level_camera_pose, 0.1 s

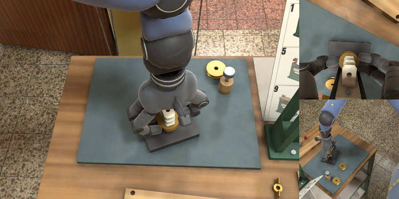R 2 591 292, -1 100 0, -95 -1 -31, 44, tips 0 -36 159, 15 31 160, -15 31 160. Camera 642, -6 86 51, 100 7 0
R501648323499600500405499469044t500500500i500500500m500500500

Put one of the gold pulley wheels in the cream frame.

R501648323499600501405500469049t500498501i500504500m500504501
